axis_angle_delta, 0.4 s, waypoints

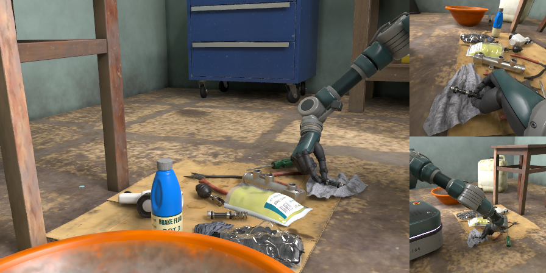R 427 -243 22, -41 35 -84, 64 77 0, 3, tips 16 34 124, 16 59 125, 7 45 62, -10 43 56, -22 41 51. Camera 494 936 424, 21 -95 -24, -98 -21 -2

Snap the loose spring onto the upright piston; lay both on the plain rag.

position: 0.0 0.0 -0.2; gripper: 0.0; thumb: 0.2 1.7 -0.6; index: 0.3 -1.7 -0.6; ring: 0.0 0.0 0.0; little: 0.0 0.0 0.0
